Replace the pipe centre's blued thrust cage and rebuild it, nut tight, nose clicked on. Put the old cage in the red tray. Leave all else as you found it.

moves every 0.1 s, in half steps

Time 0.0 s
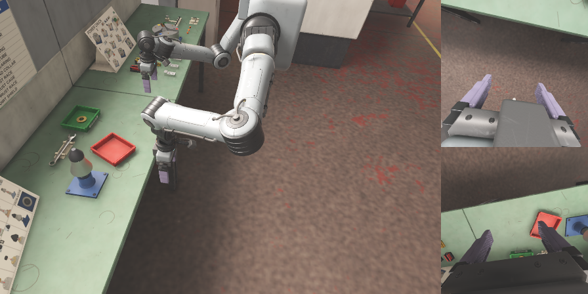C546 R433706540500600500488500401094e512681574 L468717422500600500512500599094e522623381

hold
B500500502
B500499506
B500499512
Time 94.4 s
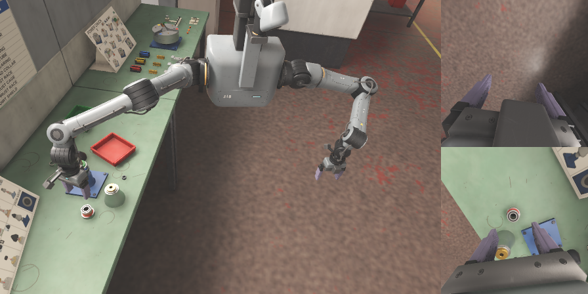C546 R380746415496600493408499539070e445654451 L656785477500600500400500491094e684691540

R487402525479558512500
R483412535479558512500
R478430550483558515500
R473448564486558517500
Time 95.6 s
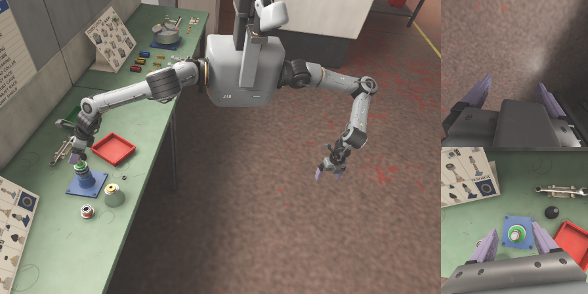C546 R366739452453588493486500599070e465640450 L656785478500600500400500491094e684691540

R501538498
R501512498500500500500
hold
hold
R500518500
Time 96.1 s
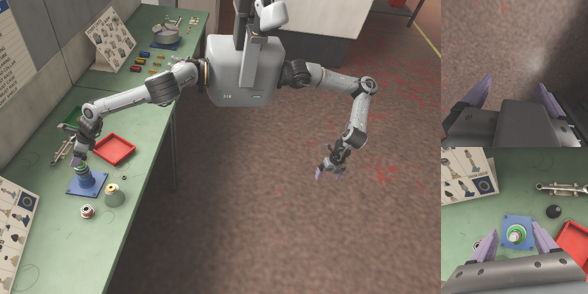C546 R366742452453588494486500599070e464643449 L656785478500600500400500491094e684691540

R500536500
R499538502
R500530500
R500524500
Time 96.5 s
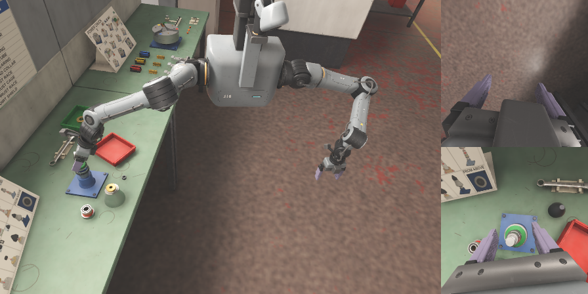C546 R366750452453588494486500599070e462648448 L656785478500600500400500491094e684691540

R500520500
R500512500
hold
hold
R500498500500500500460
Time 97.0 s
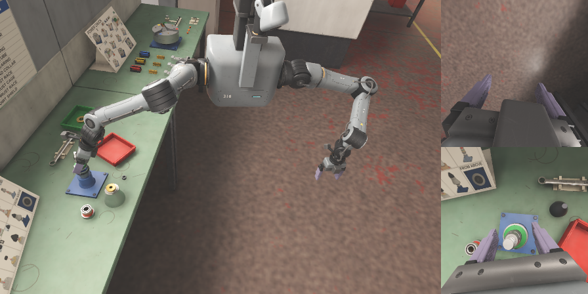C546 R366752452453588494486500599070e461650447 L656785478500600500400500491094e684691540

R500498500500500500460
R500500500500500500460
hold
hold
R500500500500500500460
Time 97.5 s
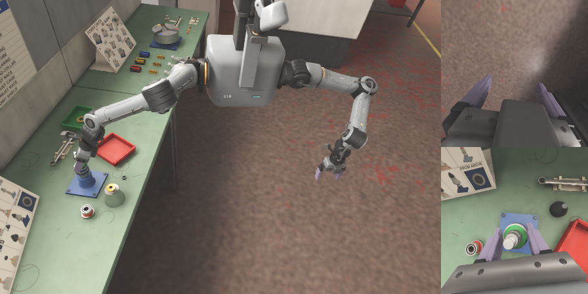C546 R366752452453588493486500599050e461650447 L656785478500600500400500491094e684691540

R500500500500500500490
R500500500500500500490
R500500500500500500490
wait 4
R500484500
R500464500
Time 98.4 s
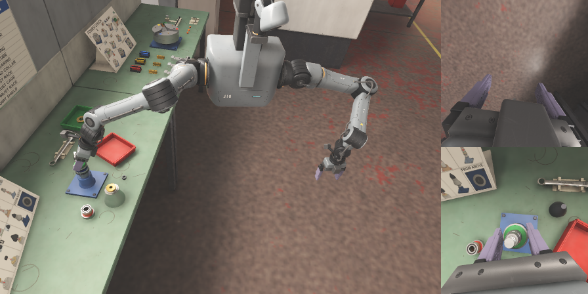C546 R366750452453588494486500599050e461649447 L656785478500600500400500491094e684691540

R500442500
R500426500
R501416498
R502416497e521448522
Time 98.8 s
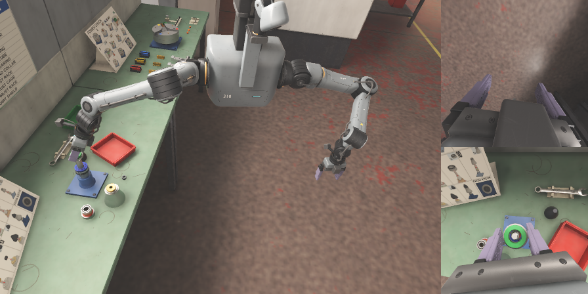C546 R366734452453588493486500599050e466640450 L656785478500600500400500491094e684691540

R509428484500498500500e525456520
R520446468500496500500
R535474442500492500500
R550496420500488500500
